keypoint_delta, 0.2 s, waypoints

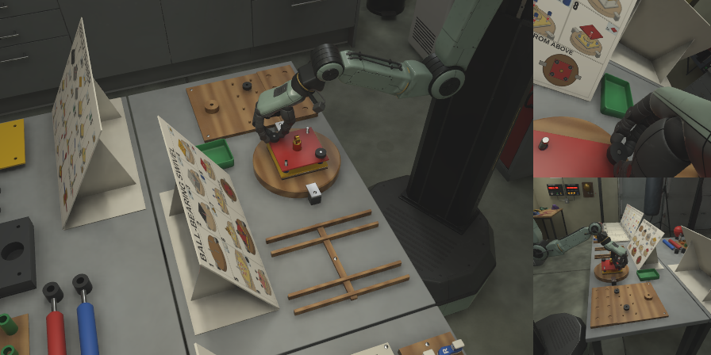R 3 999 1033, -1 100 0, -99 -1 10, 14, tips 11 39 147, 32 74 150, 7 70 149, -13 52 68. Base. Camera 1071, -1 75 66, 100 2 0

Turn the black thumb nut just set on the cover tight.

R500500498486500502514500500t510513497i498492498m500494498r500500500 B500500500
